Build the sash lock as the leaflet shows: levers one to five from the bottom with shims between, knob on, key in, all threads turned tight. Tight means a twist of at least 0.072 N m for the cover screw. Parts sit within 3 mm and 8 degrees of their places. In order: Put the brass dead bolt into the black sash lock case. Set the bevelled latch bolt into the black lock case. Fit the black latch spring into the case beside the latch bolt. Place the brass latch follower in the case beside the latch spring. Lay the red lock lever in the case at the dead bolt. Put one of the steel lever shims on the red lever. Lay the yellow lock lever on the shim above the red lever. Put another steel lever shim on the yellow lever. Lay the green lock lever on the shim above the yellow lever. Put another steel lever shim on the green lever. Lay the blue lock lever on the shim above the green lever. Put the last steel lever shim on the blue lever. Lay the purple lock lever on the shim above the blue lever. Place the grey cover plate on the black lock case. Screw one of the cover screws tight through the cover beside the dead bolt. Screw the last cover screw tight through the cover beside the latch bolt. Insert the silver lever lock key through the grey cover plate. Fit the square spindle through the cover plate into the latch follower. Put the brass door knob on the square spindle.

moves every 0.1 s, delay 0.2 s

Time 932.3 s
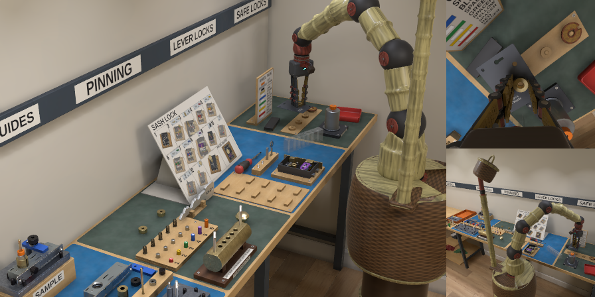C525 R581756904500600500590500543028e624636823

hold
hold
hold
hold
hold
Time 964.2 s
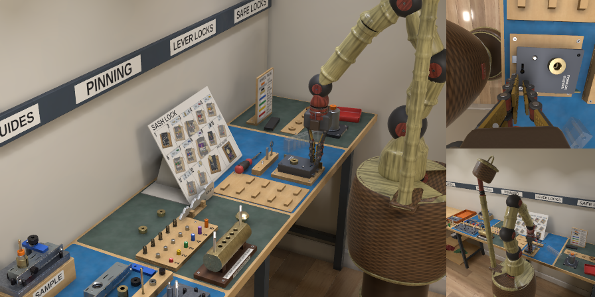C525 R584768795500600500427500568007e644617767

R500499504500563500500
R501499504500562500500
R502499504500562501500
R502499504500562501500
R503499504500563500500
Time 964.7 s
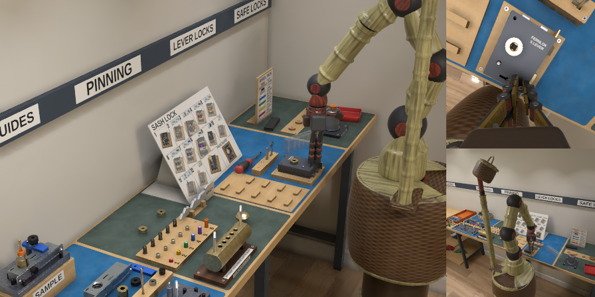C525 R584768796500600500528500596007e643617767

R504499504500563500500
R504499503500563500500
R505499502500562500500
R505499502500562500500
R505499501500562500500
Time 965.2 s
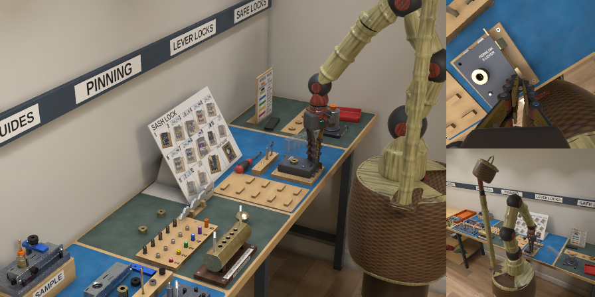C525 R585768797500600500598500519007e643617767

R505499500500563500500
R504499500500563500500
R504499499500562500500
R504499498500562500500
R503499498500559500500
